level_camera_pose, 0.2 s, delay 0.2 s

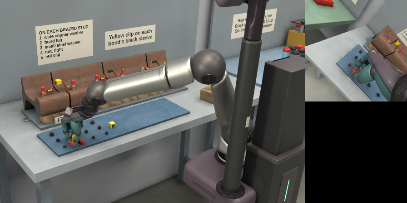R -244 709 1210, 1 100 0, -80 1 60, 2, tips 15 34 125, 16 59 126, 6 44 66, -10 41 58, -21 41 53. Base. Camera 1539, 2 41 91, 100 -4 0
R439677552501600500420501560002t500500500i500500500m500500500r500500500l500500500 B500500500

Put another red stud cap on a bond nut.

R445664566501600500418501557000t501508497i502491497l500500501
